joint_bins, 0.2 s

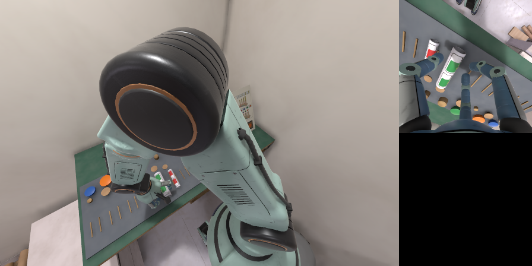R joints -43 22 128 -18 31 -31, 268 228 72, 1 -12 -99, 0 99 -12, 42, tips 0 -54 147, 15 9 146, -14 9 146. Torso joints 303. Base. Camera 34 167 700, 53 -35 -77, -56 -83 0

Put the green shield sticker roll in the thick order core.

128 128 128 128 128 128 60 128 134 128 125 126 128 130 127 128 128 128 128 128
